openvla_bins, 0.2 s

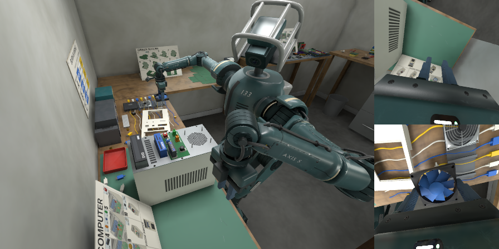R -188 -205 1333, -2 79 61, -33 -58 74, 91. L 104 174 490, -2 79 61, 49 54 -69, 27. Base. Camera 759, 2 -80 -60

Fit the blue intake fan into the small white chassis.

141 139 94 128 128 128 189 128 128 128 128 128 128 62 128 128 128
